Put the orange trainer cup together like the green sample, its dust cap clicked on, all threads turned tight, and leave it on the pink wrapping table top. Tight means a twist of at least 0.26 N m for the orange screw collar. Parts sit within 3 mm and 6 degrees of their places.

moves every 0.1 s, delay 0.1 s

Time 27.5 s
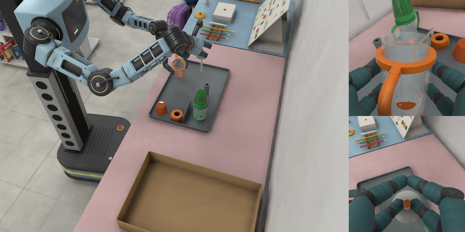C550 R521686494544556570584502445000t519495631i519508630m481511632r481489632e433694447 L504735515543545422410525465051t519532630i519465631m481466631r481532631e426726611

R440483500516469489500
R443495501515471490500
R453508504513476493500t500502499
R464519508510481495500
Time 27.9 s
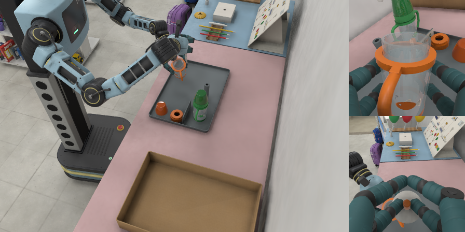C550 R504684494526541587596499471000t519494631i519508630m481511632r481489632e426702443 L503735515543545422410525465051t519532630i519465631m481466631r481532631e426726611

R478527512507487497500
R489532514i500497499
R497535516e493517512
R500535516
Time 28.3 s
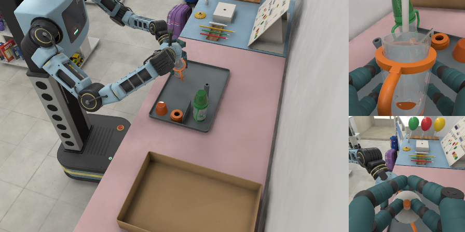C550 R500694499520536591598499480000t519494631i519508630m481511632r481489632e422709445 L504735515543545422410525465051t519532630i519465631m481466631r481532631e426726611

R502535516
R502535516
R502533515
R502529513
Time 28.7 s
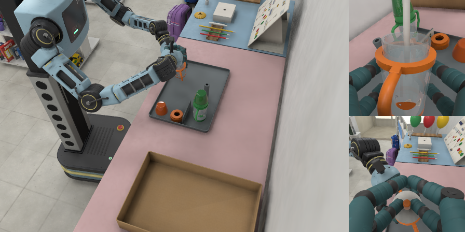C550 R501703503519536591598499480000t519495631i519508630m481511632r481489632e420713448 L504735515543545422410525465051t519532630i519465631m481466631r481532631e426726611

R501523510
R500516507
hold
R499504503
